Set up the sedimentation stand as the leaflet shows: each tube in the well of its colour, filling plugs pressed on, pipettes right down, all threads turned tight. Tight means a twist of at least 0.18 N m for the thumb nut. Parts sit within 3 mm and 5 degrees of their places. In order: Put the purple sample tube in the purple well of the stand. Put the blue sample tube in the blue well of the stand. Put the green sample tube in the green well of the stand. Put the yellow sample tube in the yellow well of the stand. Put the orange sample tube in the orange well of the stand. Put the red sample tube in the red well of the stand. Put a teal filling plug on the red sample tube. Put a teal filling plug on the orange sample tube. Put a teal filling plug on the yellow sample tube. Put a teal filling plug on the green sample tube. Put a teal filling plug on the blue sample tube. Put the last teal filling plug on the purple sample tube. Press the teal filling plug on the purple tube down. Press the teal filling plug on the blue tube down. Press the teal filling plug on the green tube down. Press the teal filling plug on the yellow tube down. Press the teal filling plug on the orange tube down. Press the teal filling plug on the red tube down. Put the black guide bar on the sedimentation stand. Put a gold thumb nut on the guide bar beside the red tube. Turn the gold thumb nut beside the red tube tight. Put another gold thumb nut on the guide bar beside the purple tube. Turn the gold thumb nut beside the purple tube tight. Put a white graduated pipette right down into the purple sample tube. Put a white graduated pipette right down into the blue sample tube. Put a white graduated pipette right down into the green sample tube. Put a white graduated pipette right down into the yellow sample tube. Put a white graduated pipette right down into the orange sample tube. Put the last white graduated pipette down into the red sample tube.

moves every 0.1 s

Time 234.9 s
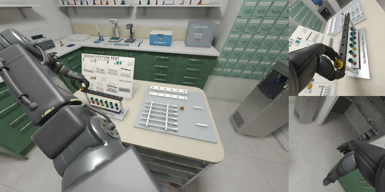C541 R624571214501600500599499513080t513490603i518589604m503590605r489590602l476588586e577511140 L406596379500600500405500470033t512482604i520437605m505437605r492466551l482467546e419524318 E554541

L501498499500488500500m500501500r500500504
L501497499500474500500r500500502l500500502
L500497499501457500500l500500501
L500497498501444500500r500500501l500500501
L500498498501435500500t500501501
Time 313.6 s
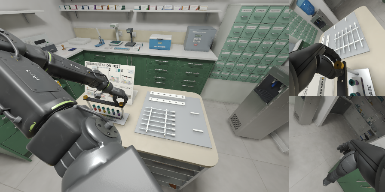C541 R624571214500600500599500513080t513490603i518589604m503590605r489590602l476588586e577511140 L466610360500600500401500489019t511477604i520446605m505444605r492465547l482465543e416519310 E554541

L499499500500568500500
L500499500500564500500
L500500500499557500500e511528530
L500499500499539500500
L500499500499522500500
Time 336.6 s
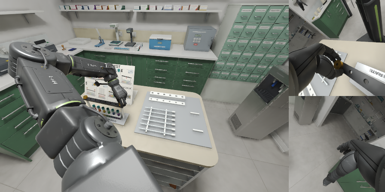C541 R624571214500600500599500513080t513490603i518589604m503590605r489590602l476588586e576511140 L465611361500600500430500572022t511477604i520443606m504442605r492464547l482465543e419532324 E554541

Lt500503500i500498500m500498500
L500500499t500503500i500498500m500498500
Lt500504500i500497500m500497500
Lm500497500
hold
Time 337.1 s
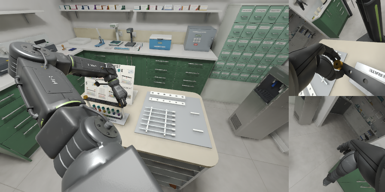C541 R624571214500600500599500513080t513490603i518589604m503590605r489590602l476588586e577511140 L465611361500600500430500571030t510481604i520439606m504438605r492464547l482465543e419532324 E554541

Lm500500499
L500499499500493500500m500501500
L500498499500480500500
L499498499500463500500
L499498498500447500500t501501501i500499500r500500501l500501502
L499498498500436500500m501500500r500501503l500502502
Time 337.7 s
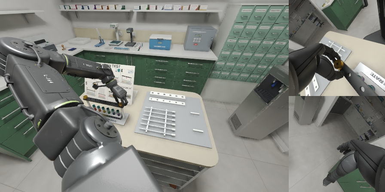C541 R624571214500600500599500513080t513490603i518589604m503590605r489590602l476588586e577511140 L465611361500600500411500545031t511482604i520438606m504439605r492464547l482465543e417528319 E554541

L499498498500429500500r500502504l501503503
L499498498501425499500t501500500r500500504l500501504
L499499498501423499500r500501503l500500503
L499499499501422499500l500500502
L499499499500422500500r500500502l500500501
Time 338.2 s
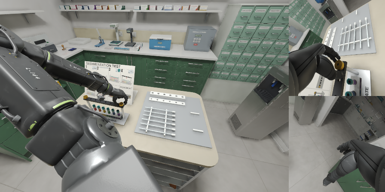C541 R624571214501600500599499513080t513490603i518589604m503590605r489590602l476588586e577511140 L466611361500600500414500449032t512483604i520438606m505439605r492466552l482467548e418514308 E554541

L498499499500422500500r500500502l500500501e536466509
L498499498500423501500l500500501
L498500498501423501500r500500502l501500501
L498500498500423501500l501500501e539493533
L497501497500425501500
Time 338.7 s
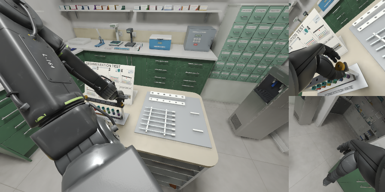C541 R624571214501600500599499513080t513490603i518589604m503590605r489590602l476588586e577511140 L466610362501600500503500400032t512483604i520438606m505439605r492466555l482467549e432504315 E554541

L498501496499430501500t501500500e526511534
L499501496499445502500e518513527
L499501496499466501500e511510518
L500500496500483501500e505506509
Le502502504
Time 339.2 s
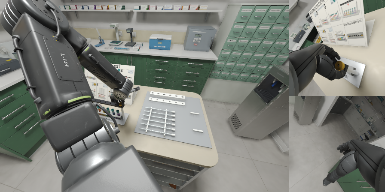C541 R624571214500600500599500513080t513490603i518589604m503590605r489590602l476588586e576511140 L465611360500600500566500425032t513483604i520438606m505439605r492466555l483467550e439507324 E554541

L500499498500498500500
L499500499
hold
hold
Lt500495500i500507500m500505500
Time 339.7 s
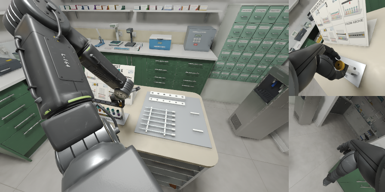C541 R624571214500600500599500513080t513490603i518589604m503590605r489590602l476588586e577511140 L465611360500600500567500426032t513483604i520438606m505439605r492466555l483467550e439508324 E554541

L500500499
Lt500495500i500507500m500505500
Lt500501500i500505500m500505500
L499500500t500497499i499503499m500501499
L499500500500502500500t501492498i499505498m500502499r500500498l500500498
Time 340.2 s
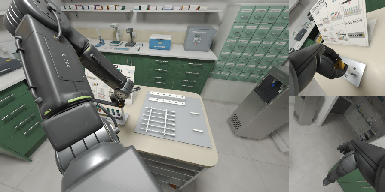C541 R624571214500600500599500513080t513490603i518589604m503590605r489590602l476588586e577511140 L466611361500600500567500426022t513480604i520445606m505445605r492466555l483467550e439508324 E554541

L499500499500511500500
L499500499500523500500t500491498i500505499m500503499r500500497
L499499499501538500500l500500498
L499499499500551500500r499500498
L499499499500560500500t500490498r499500498l501500498e479490471
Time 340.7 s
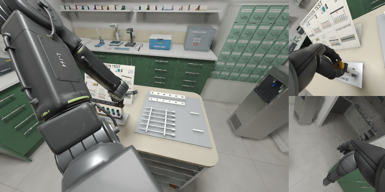C541 R624571214500600500599500513080t513490603i518589604m503590605r489590602l476588586e576511140 L465611361500600500538500407020t513478604i520446605m505446604r492466552l482467547e436505320 E554541

L499500499500565500500t501489497i499505498m500503499r500500498l501499498
L498500498500567500500t501488497i499505498r500500498
L498500498500568500500r500500498l500500498
L497500498500568500500m500503499r500499498l500500498
L497500498500568500500
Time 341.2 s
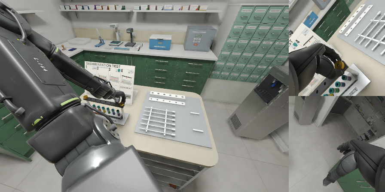C541 R624571214500600500599500513080t513490603i518589604m503590605r489590602l476588586e577511140 L466611361500600500450500413019t512478604i520446605m505446604r492466549l482467544e424507309 E554541

L497500498500568500500r500499498l500499499
L497500499500569500500e474539504
L498500499500569500500
L498500499500568500500i499507498m500505498r500499499l500499500
L498500500500568500500
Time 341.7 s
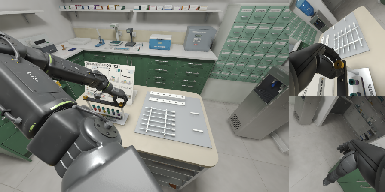C541 R624571214500600500599500513080t513490603i518589604m503590605r489590602l476588586e577511140 L466611361500600500400500490019t513477604i521445605m505445605r492465547l482465543e414521311 E554541

L498500500500567500500
L498500500500563500500e511531533
L498500500500555500500
L498500499500538500500
L498500499500521500500
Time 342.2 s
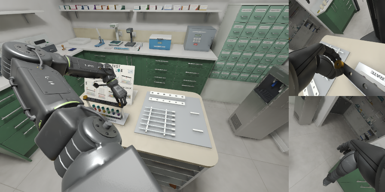C541 R624571214500600500599500513080t513490603i518589604m503590605r489590602l476588586e576511140 L465611361501600500425500566019t512476604i521445605m505444605r492464547l482465543e417532322 E554541

hold
Lt502491498m500507497
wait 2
Lt502493499i499506499m500505499
Lt501498500i500502500m500502500
Lt500501500i500499500m500499500
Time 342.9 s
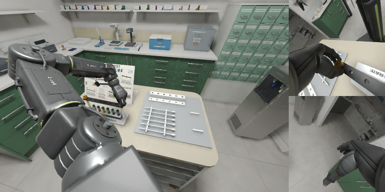C541 R624571214500600500599500513080t513490603i518589604m503590605r489590602l476588586e576511140 L465611361500600500430500572020t512477604i521444606m505443605r492464547l482465543e418533323 E554541

L498500500t500501500i500499500
Lt500502500i500498500m500499500
Lt500503500i500498500m500498500
Lt500505500i500496500m500497500
Lt500505499m500497499
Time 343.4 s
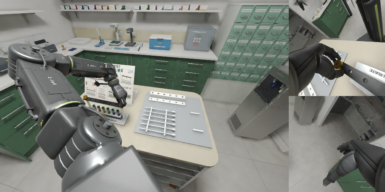C541 R624571214500600500599500513080t513490603i518589604m503590605r489590602l476588586e577511140 L465611361500600500430500571028t512480604i521440606m505439605r492464547l482465543e418533323 E554541

Lt500505500i500498500
hold
L500499498500498500500t500501500m500501500r500500501l500500501
L500498498500487500500m500501501r500501503l500502502
L500497498500474500500t501499501i499499500m500500501r500503504l500502504
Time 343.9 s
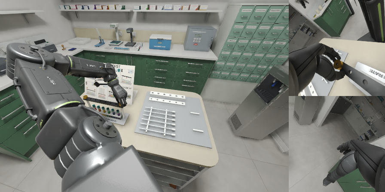C541 R624571214500600500599500513080t513490603i518589604m503590605r489590602l476588586e577511140 L465611361500600500425500566032t512483604i521439606m505439605r492465549l482466544e418533323 E554541

L500498498500457500500r500502505l500501503
L499498498500444500500r500500503
L499498498500435500500r500500502l500500501e488472465
L499498498500430500500r500500503l501501503
L499499499500428499500t500501500
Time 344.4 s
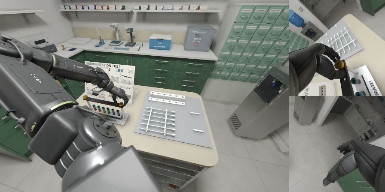C541 R624571214501600500599499513080t513490603i518589604m503590605r489590602l476588586e577511140 L466611361499600500400499493032t512483605i520438606m505438605r492466554l482467548e415523312 E554541

L499499499500427499500
L499499499501426499500
L499499499501426500500
L499499499501426500500
L499499499500427500500e546470522
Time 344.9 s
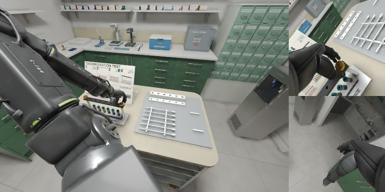C541 R624571214501600500599499513080t513490603i518589604m503590605r489590602l476588586e577511141 L466610361501600500453500412033t512484605i520438606m505438605r492466555l482468550e423508309 E554541

L498500498500427501500
L498501498500427501500e538493531
L498501497500431502500e525506530
L498501495500439502500
L498501495499458501500
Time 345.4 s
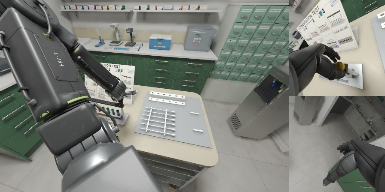C541 R624571214500600500599500513080t513490603i518589604m503590605r489590602l476588586e576511140 L465610361501600501543500410033t512484605i520438606m505438605r492466555l482468550e436504319 E554541

L498500496499476501500
L499500497
hold
hold
hold
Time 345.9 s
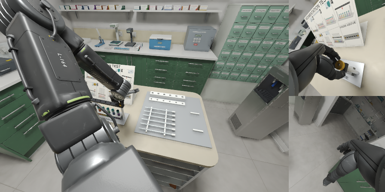C541 R624571214500600500599500513080t513490603i518589604m503590605r489590602l476588586e577511140 L465611360500600500555500417033t512484605i520438606m505438605r492466555l482468550e437506322 E554541

L499500500t500496500i500504500m500503500
L499501500t500490500i500510500m500508500
Lt500494500i500505500m500505500
Lt501491498i499504499m500504499
Lt502484494i499506497m500505497r500500498l500499498
L499500500500502500500t503475491i498511496m500509496l500500498
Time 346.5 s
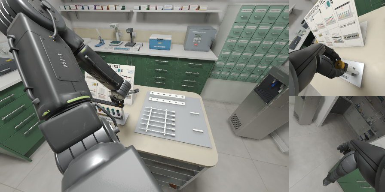C541 R624571214500600500599500513080t513490603i518589604m503590605r489590602l476588586e576511140 L465611360500600500555500416020t512477604i520444605m505445604r492466555l482467549e437507323 E554541

L499500500500509500500i499511496r500500497l501500498
L499499500500519500500t503476491i499512496m500509496l501500498
L499499501501531500500m499508497r500500498
L499499501501541499500r500500498l500500498
L499499500500547499500t504476491r500500498l500500498
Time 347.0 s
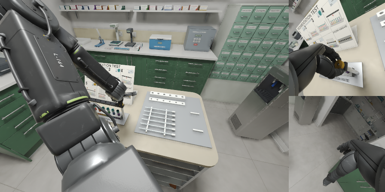C541 R624571214500600500599500513080t513490603i518589604m503590605r489590602l476588586e577511141 L465611361500600500530500405018t511476604i520445605m504447604r492466551l483467546e435505319 E554541

L499499500500550500500e481495477
L499499500500551500500r500500498l500499498
L499499500500551500500
L499499499500551500500
L499499499500552500500r499499499l500499499
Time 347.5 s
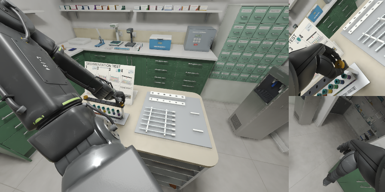C541 R624571214500600500599500513080t513490603i518589604m503590605r489590602l476588586e577511140 L466611361501600500463500407017t512476604i520445605m504447604r492466549l482466543e426506310 E554541

L499499499501552500500
L499499499501552500500
L499499498500551500500
L500499498500551500500t501477491i498514496r500499499
L500499498500551500500e487529510
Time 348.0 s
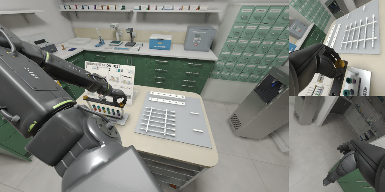C541 R624571214500600500599500513080t513490603i518589604m503590605r489590602l476588586e577511140 L465611361500600500411500454017t515475604i520443605m504447604r491465548l482465543e417515307 E554541

L500499498500551500500t498478491r500499499
L499499498500551500500
L499499498500551500500
L499499498500551500500t494479492i497515495m501507497r500499500
L499499498500549500500
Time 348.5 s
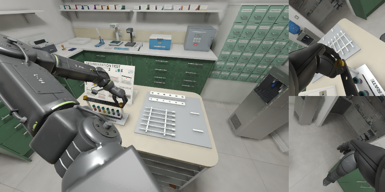C541 R624571214500600500599500513080t513490603i518589604m503590605r489590602l476588586e577511140 L465611361501600500403500522016t518474604i520443605m503447604r492464547l482465543e415526315 E554541

L499499498500541500500
L498499498500531500500t491479492m502507497
L498499497500519501500
Lt488481492m501510496
L499500500
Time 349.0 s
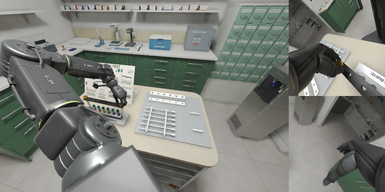C541 R624571214500600500599500513080t513490603i518589604m503590605r489590602l476588586e576511140 L465611361500600500419500559016t519473604i519445605m505444605r492464547l482465543e418530321 E554541

Lt487481492i499513496
hold
hold
Lt495490497i499507498m501506498
Lt504499500i499500500m500501500
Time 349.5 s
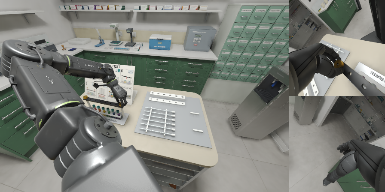C541 R624571214500600500599500513080t513490603i518589604m503590605r489590602l476588586e577511140 L465611361500600500420500560018t514475604i520444605m504444605r492464547l482465543e418531322 E554541

Lt506500500i499500500m500499500
Lt504500500i499499500m500498500
Lt502501500i500499500m500498500
Lt501502500i500498500m500497500
Lt498506500i500495500m500495500r500502502l500500502
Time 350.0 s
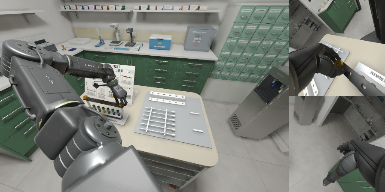C541 R624571214500600500599500513080t513490603i518589604m503590605r489590602l476588586e577511140 L465611361500600500420500560024t518477604i519441606m504440605r492464547l482465543e418531322 E554541

Lt496506500m501494500r500502503l500501503
Lt496505500i501495499m501497500r500501505l500502505
Lt496504500i501500500m501501500r500501504l500501503
L500499499500496500500t496503500l500500503
L500498499500488500500t496503500r500500502e495497492
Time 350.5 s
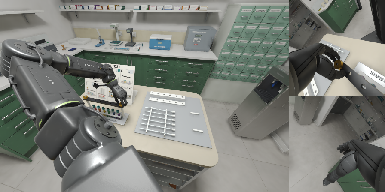C541 R624571214500600500599500513080t513490603i518589604m503590605r489590602l476588586e577511140 L465611361500600500419500558033t513483604i520437606m505438605r492466553l482467548e418530321 E554541

L500497499500477500500r500500502
L499497499500466499500t499500500l500500501
L499498498500460499500t501499500r500500502
L499499498501459500500r500500501
L499499499501466500500l501501501
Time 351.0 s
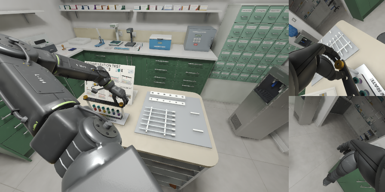C541 R624571214501600500599500513080t513490603i518589604m503590605r489590602l476588586e577511140 L465611361500600500401500515033t512484604i520438606m505438605r492466555l482467549e415525315 E554541

L499499499
L499499499500490499500
hold
hold
L500499500
hold
